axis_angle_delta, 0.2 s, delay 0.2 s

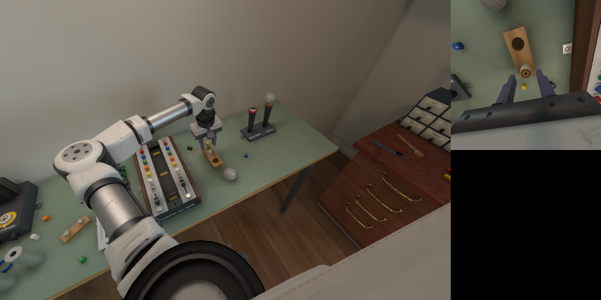R 751 -149 871, 0 0 -100, -13 99 0, 42. Camera 243 -28 1426, 61 -24 -75, -36 -93 0

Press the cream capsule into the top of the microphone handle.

position: -0.1 0.0 -1.8
